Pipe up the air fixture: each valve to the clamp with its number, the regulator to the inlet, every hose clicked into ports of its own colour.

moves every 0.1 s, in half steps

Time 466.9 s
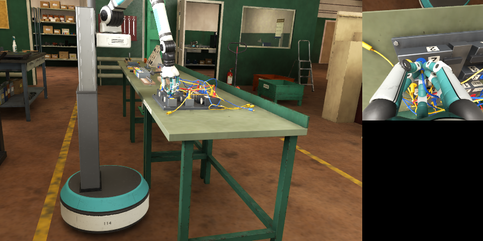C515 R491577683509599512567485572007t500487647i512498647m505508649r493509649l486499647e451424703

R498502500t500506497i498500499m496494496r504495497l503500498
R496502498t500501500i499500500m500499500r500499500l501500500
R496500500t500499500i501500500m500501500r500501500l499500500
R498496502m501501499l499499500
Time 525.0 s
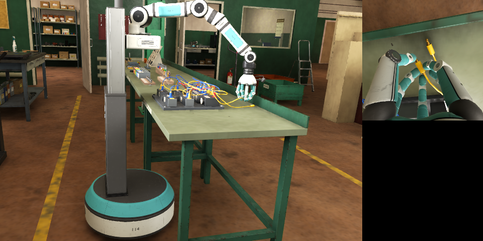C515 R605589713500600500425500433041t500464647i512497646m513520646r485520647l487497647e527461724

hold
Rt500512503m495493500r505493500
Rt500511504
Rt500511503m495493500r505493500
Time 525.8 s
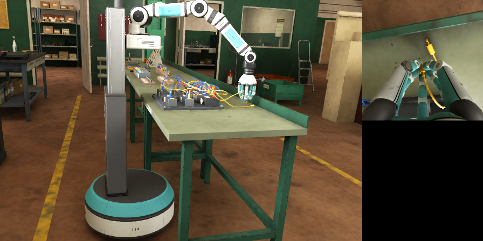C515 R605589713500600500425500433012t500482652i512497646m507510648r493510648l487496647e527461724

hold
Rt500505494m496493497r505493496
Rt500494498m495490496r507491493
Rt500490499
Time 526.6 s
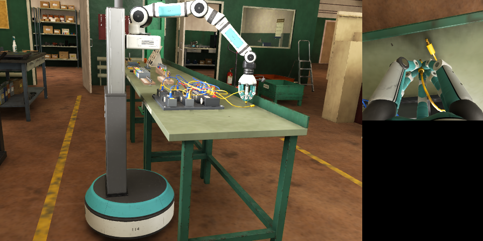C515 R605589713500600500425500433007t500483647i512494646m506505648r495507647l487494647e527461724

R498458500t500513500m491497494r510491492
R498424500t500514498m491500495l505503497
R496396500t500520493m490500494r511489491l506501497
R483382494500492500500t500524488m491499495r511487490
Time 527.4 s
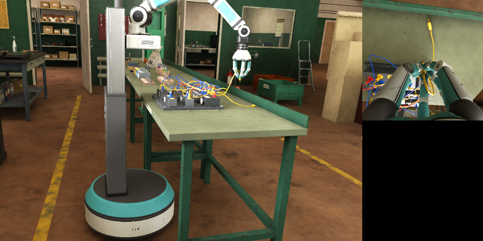C515 R590552707501600500449500414010t500489648i511498646m508511649r495513649l488496646e513427723

R384482457500442502500t500496495m491487493r499482491
R382496457500436502500t500501494m493489495r500480490l505503498
R384498457500434502500t500506496i496503498m495491496r503479488l506506497
R386498457500436502500t500512498m497494497r507480486l506509495
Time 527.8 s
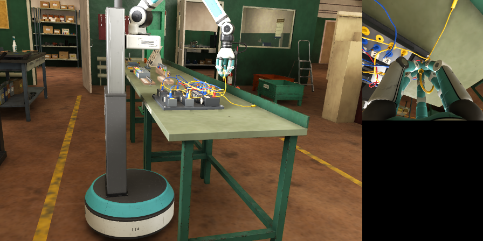C515 R564551698500600500494500400008t500485645i510495646m505507648r490505647l486492648e501413718

R390498459500436500500t500514500r512483487l508509494
R388500459500434500500t500505501r506501499
R386500459500434502500t500509499r510502498l508505495
R384498457498436502500t500512495m496492496r513501497l508502496
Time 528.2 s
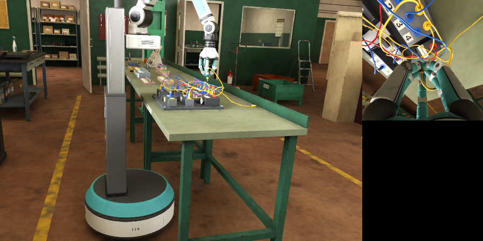C515 R543551690500600501536500407008t500486649i512497646m506509649r492509648l487497646e490405714

R384498457498438500500t500515493m495492495r515498495l507499497
R382498457500442500500t500516490m493491494r515493493l506497498
R380498456500448502500t500516487r511486490l504496498
R382506457500458502500t500515486i495501497m490491493r507480488l502497499
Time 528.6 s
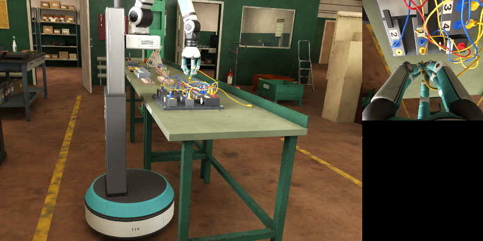C515 R514551679501600500575500434009t500490646i512498646m510510650r499514649l489496645e477399709

R386520457500468502500t500499499r493488496
R405544465498480502500r491484494
R432570476t500501501r492483493
R461572486t500505500m494493495r496480490l503504498
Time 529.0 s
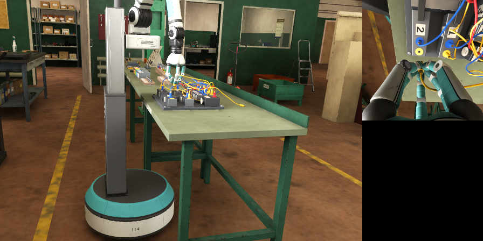C515 R497560673500600500582500443009t500486648i511497645m505508648r489507648l487491646e474402699

R485554492t500509498m497492496r504482489l503507497
R496530500t500512496i497500498m498491496r513488490l504508497
R500512502
Rt500503496r510505501
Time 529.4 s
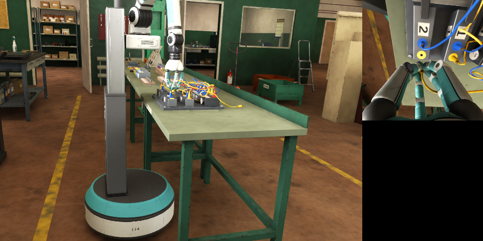C515 R495569672500600500582500443009t500488649i511497645m506509649r487503646l488491646e478408692

Rt500505494m496490495
Rt500504492m494491494r511504500
Rt500508490i497501498r516501496
Rt500509492i498502499m491493494r520498493l504502498
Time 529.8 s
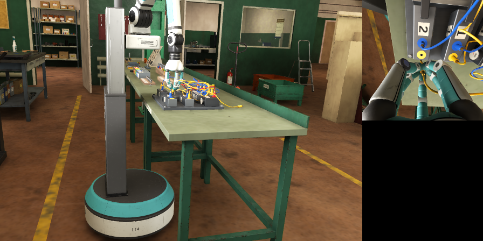C515 R495569672500600500582500443008t500489643i510496645m509507649r494512649l487497645e478408692

Rt500510496m490495495r521493490l504500498
hold
Rt500500506r495492498
Rt500502504
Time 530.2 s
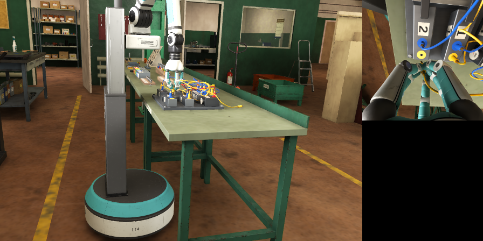C515 R495569672500600500582500443009t500491645i511496646m510508650r501515648l488497645e478408692

Rt500503503
R500500502t500501502r495485495
Rt500501500m494493495r497479491l505503497
Rt500502497m495492496r498478491l506504497
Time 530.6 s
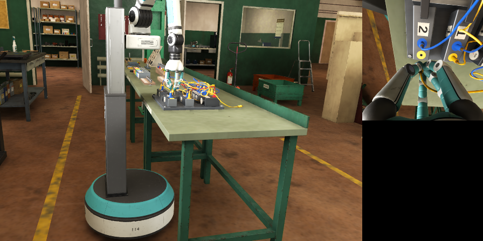C515 R495569672500600500582500443007t500488650i511496645m504508648r492511649l485491647e478408692

hold
hold
R496506520
R492514535t500505496m496493496
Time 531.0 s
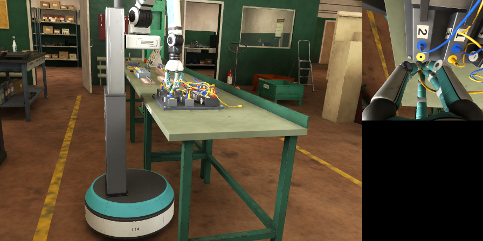C515 R495570674500600500582500443007t500487649i511496645m503506648r490509649l486489647e478408693

R495518526t500508494m495492496
R499518506t500511491m494491495
R500516496t500513490m495491495
R501512494t500516489
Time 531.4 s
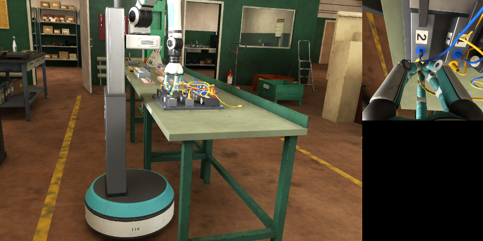C515 R495573676500600500582500443006t500487646i511496645m502506648r489508649l486489647e481411691

R501508494t500517490r504483491
R500506496
R498506498
R498506500502500498500
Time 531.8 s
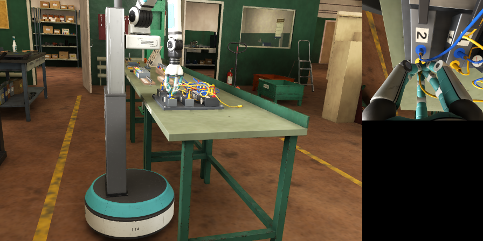C515 R495575675500600500582500443005t500490645i511498645m502507648r488509650l486489647e482412689

R496506502504500496500t500500501
R496506502504500496500t500499503
R494506501507500495500t500499503
R496510500507500495500t500501503
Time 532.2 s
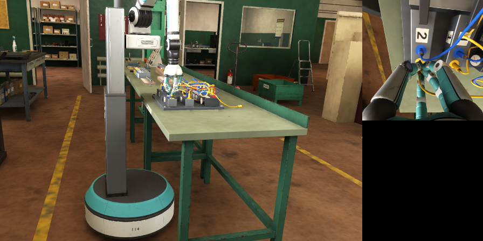C515 R494575675504600503582499443006t500487649i511497645m502506648r488508649l486488647e480413688

R498514500504500496500t500503500l506510496
R498516502t500506497m496492495
Rt500509492r506484491
hold
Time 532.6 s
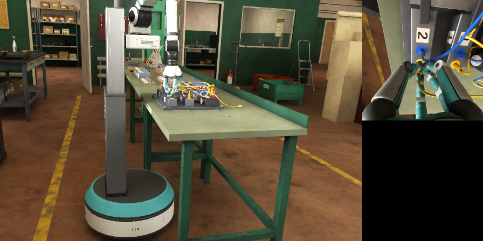C515 R494576674505600504582499443007t500488648i511496645m502506648r486507649l485488647e480414686

hold
hold
hold
R500498504
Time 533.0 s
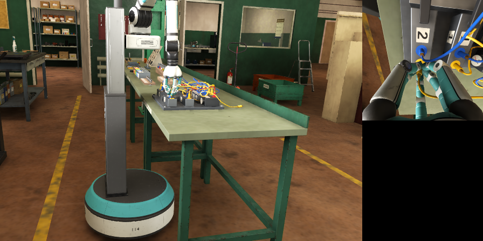C515 R494577674504600504582499443007t500488647i511497645m502506648r486507649l486489646e480414686

R500492502
R500492498
R501492494
R500496496
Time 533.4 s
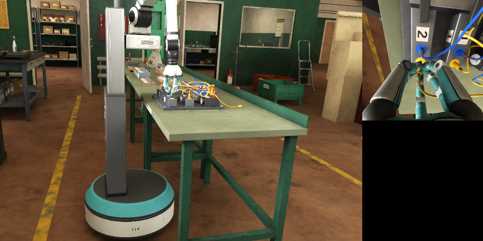C515 R494575674504600505582499443007t500488647i511497645m502506648r486507649l485488647e479413686

hold
hold
hold
R500502500498500502500
R502504498495500506500
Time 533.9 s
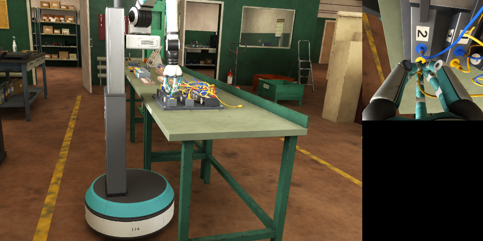C515 R494576673504600504582499443007t500488647i511497645m502506648r486507649l485488647e480413686

R504504498493500507500
R504504498493500505500
R504506500
R500506502
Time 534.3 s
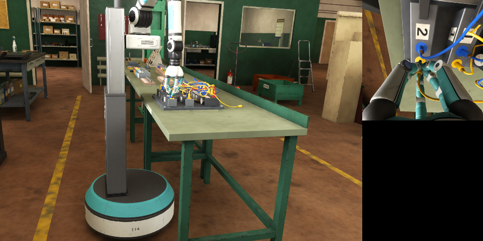C515 R495577673500600501582500443007t500488647i511497645m502506648r486507649l485488647e482414687

R498504504
R497502506
R497502510
R497504510
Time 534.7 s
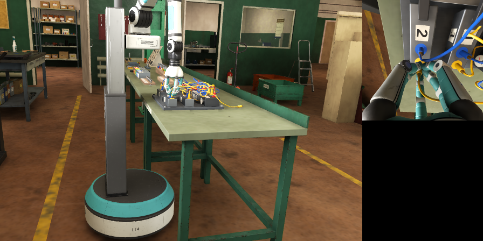C515 R495577674500600500582500443007t500488647i511497645m502506648r486507649l485489647e483415687

R497508508
R497510506
R497510506
hold
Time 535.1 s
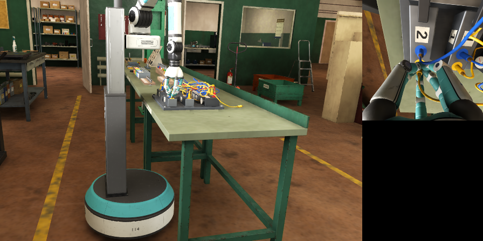C515 R495578674500600500582500443007t500488647i511497645m502506648r486507649l486488647e484415687

hold
hold
R498506504
R498508504
R498510504
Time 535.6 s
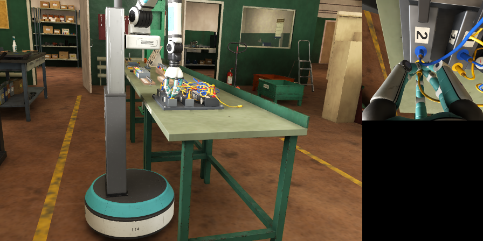C515 R495579674500600500582500443007t500488647i511497645m502506648r486506649l486488646e484416687

hold
hold
R494506499t500499500i502499502m504502498r504502497l502508500
R488502497t500495500i505498502m510510498r503506497l499507500
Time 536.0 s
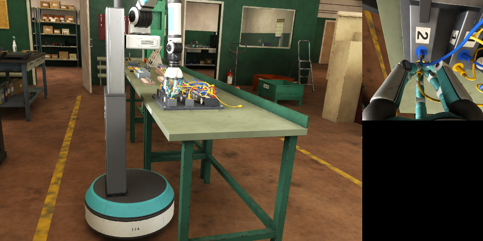C515 R495579674500600500582500443007t500488647i511497645m503506648r486507649l486489647e484416686

R490500497t500492500i506498501m512512497r502508496l497508500
R494496497t500493499m510511497r503508496l497506499
R498486500t500497500i503499500m504505500r502506499l498501500
R500476502t500501500m499500502r500502501l499498500
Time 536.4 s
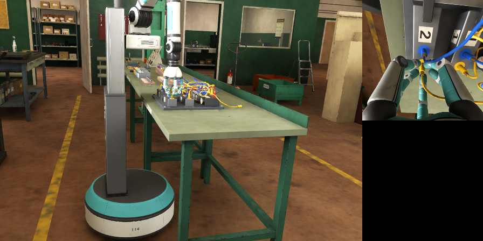C515 R493577674500600501582500443025t500480646i517495646m514518645r490516644l483497646e482415686

R500474502r499499502
R498476502m497497501
R498484502
R500494500
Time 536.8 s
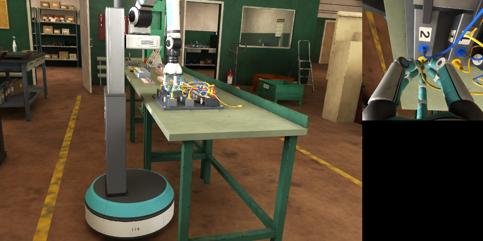C515 R493573674500600500582500443021t500482647i517494647m511515647r489515646l483495647e480411689

hold
hold
Rt500509500i494502500m496495500r504495500l506502500
hold
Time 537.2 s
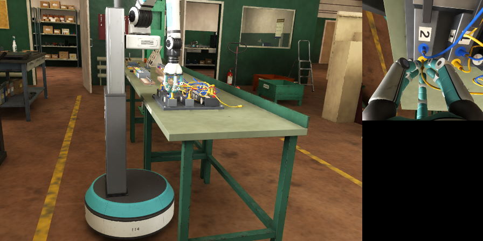C515 R493573674500600501582500443015t500486647i515495647m509513647r491513647l484495647e480411689

Rt500509500i494502500m496495500r504495500l506502500
Ri494502499m496495499r504494499l506502499
Rm497496500l505501500
Ri495501499r502496499
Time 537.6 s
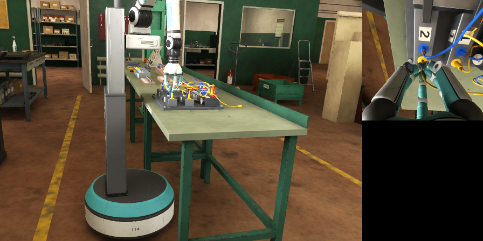C515 R493573674500600500582500443005t500491648i512497648m507509648r493509647l489497647e480411689

Rt500501499r502497499l505501499
Rl506502498
Rr503497499l507502497
Rr503496499
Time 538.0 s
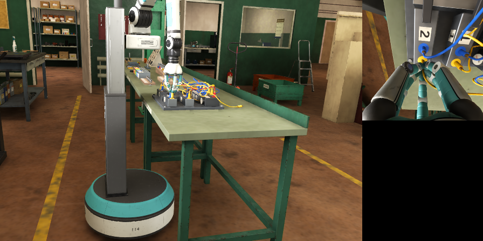C515 R493573674500600500582500443004t500490647i511496648m506509648r495508647l492497647e480411689

Rr504494498l503501498
Rm498497498r503493498l501500499
Ri495502497m497496497r502495498
R498508502i492503496m497498498r501496497l501500499
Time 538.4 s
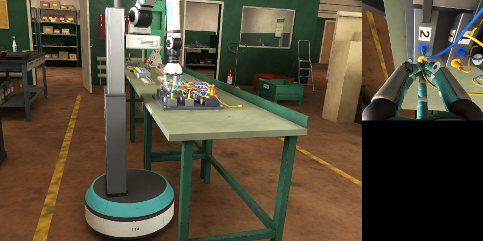C515 R493573674500600500582500443003t500490648i510496648m507507647r495506648l491496648e480411689

R498516502i490505495r501498498l501501499
R500520500t500503499i490506494m497498499r500500499
R500526500t500505498i490507494m497497499r501500498l503502498
R500528502t500506497m497496498r503499497l506503497
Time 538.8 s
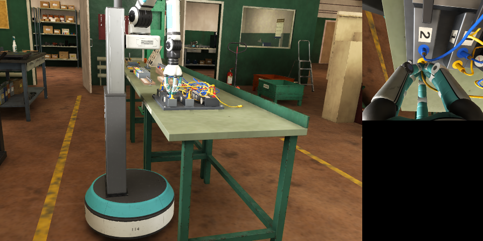C515 R493576674500600500582500443004t500491647i507499646m505508648r493509647l490497648e481413688

R500530500t500504498i492505496m498494497r506496496l508503496
R500526498i492503496m498493497r508494496l510502495
R500524498t500502499i492501497r508495497l511502495
R500516498
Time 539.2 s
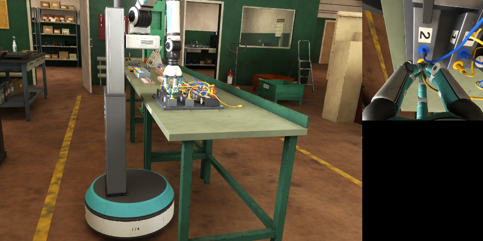C515 R493576674501600500582500443003t500491647i508499646m505508647r494508647l491497647e482414687

R500510498
R500510500
R500510500i493502497r502497499
Rt500504498r503496498
Rt500506497r504494497
Rt500496499i506498501m504505501r496505501l495498501
Rt500491500l494498501
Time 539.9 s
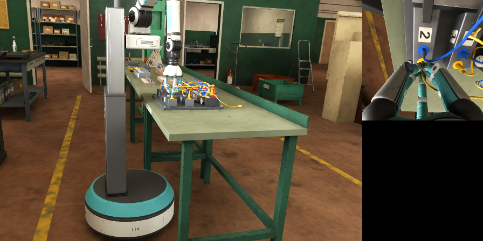C515 R493576674500600500582500443004t500490647i509498647m506508648r494508648l490496648e481413687

Rt500491500i506498501m504505501l494498501
Rt500490499i506498500m504505500r497506500l494498500
Rt500490499i506498500m504505500r496506500l496499500
Rt500490498i502499499m504505500l500500499
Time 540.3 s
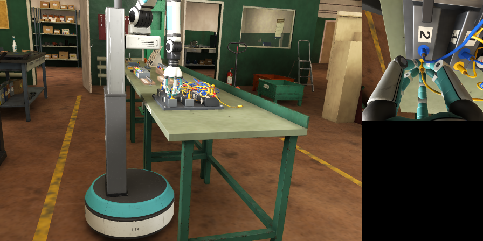C515 R493578674500600501582500443022t500478646i515496647m510514648r489514648l484494648e482415687

Rt500487501m504506500r496505500
Rt500488501i499500499r498503499
Rm502503499
hold
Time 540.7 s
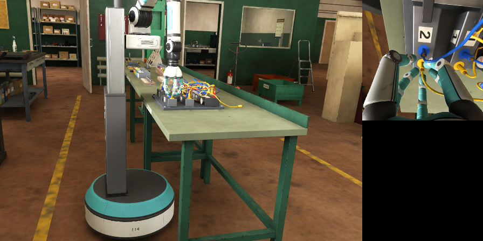C515 R493578674500600501582500443039t500464647i516495647m514519648r486519647l485495647e482415687

Rt500499500
Rl500500499
hold
R498494502
R498474502
R500446502
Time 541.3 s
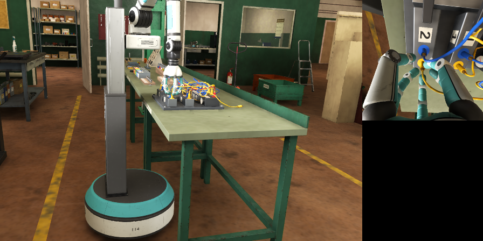C515 R493575674500600501582500443041t500463647i516495647m514519647r486519647l485495646e481413688

R508414505500502500500
R521398510500508500500
R556414520500526502500
R591444528502544502500
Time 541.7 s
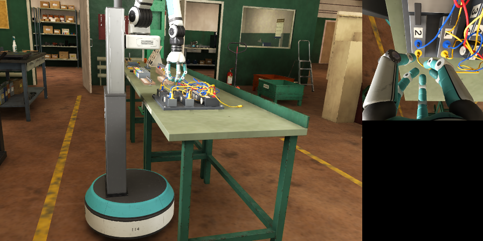C515 R499556676500600500577500436041t500463647i516495647m514519647r486519647l485495646e473400703

R613474531502556502500
R615492531504564502500
R609500530504566500500
R604502528504566498500
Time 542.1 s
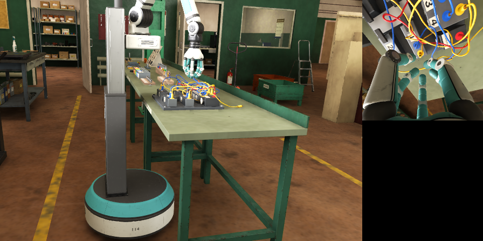C515 R523553683498600502540502409041t500463647i516495647m514519647r486519647l485495646e482402709

R598500527502566498500
R594500527502566498500
R592500526504566498500
R592500526504566498500
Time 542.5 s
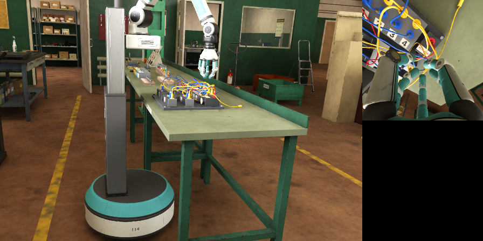C515 R545553689500600504492504400041t500463647i516495647m514519647r486519647l485495646e492407711

R596500527502566498500
R598498527502566498500
R605500530502566496500
R609506530502564496500
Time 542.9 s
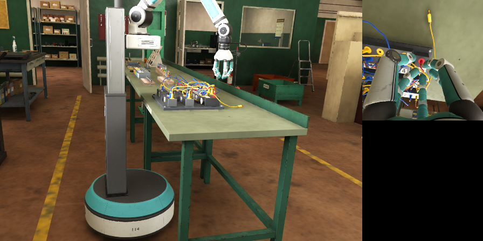C515 R567553695503600505445506417041t500463647i516495647m514519647r486519647l485495646e501415714

R603530530502558496500
R592558526502548496500
R559586517500528498500
R527598507
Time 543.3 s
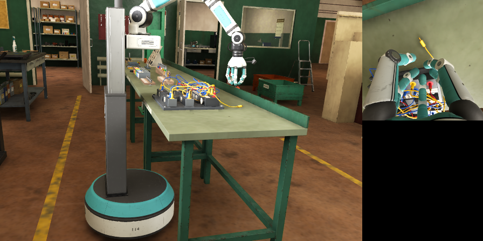C515 R586562700505600505421507439041t500463647i516495647m514519647r486519647l485495646e514430716

R506580501
R498552500
R496524500
hold
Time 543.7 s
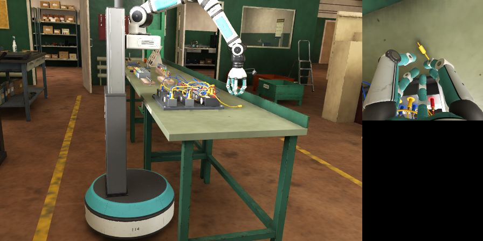C515 R588578701506600504420507440041t500463647i516495647m514519647r486519647l485495646e519439715

hold
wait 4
R496498500
hold
hold
